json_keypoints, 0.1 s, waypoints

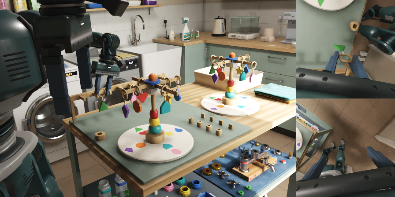R 339 -271 1237, 0 0 -100, 0 -100 0, 110. L 214 373 1025, -22 -18 -96, -73 -62 29, 37. Base. Camera 489 -680 1372, -8 94 -34, 100 6 -5
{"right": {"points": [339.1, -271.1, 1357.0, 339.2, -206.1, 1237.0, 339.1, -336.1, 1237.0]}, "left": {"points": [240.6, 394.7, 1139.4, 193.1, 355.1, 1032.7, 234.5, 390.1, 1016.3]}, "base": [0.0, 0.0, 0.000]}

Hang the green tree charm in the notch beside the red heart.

{"right": {"points": [339.3, -271.0, 1356.9, 339.3, -206.0, 1237.0, 339.2, -336.0, 1236.9]}, "left": {"points": [311.7, 392.0, 1184.4, 266.6, 354.0, 1076.9, 303.8, 385.4, 1062.2]}, "base": [0.3, -0.3, 0.000]}
